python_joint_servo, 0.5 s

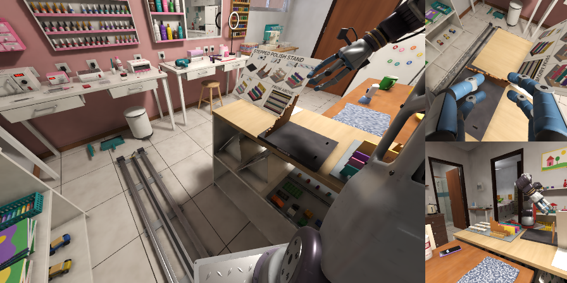R joints 44 25 79 37 86 -22, 828 -284 228, 34 51 -79, 87 -49 6, 40, tips 18 -28 146, 18 28 147, -18 28 147, -18 -28 147. Torso joints 227. Base. Camera 333 178 407, 75 -11 -66, -14 -99 0
arm.servo_j([0.773, 0.436, 1.371, 0.652, 1.497, -0.387])
arm.gripper.move(0.040)
arm.move_thumb(0.018, -0.028, 0.146)
arm.move_index(0.018, 0.028, 0.147)
arm.move_middle(-0.018, 0.028, 0.147)
arm.move_ring(-0.018, -0.028, 0.147)
torso.move(0.227)
base.move(0.000, 0.000, 0.000)

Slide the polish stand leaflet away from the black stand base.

arm.servo_j([0.874, 0.552, 1.245, 0.859, 1.585, -0.167])
arm.move_thumb(0.018, -0.027, 0.146)
arm.move_middle(-0.018, 0.028, 0.146)
arm.move_ring(-0.018, -0.028, 0.146)
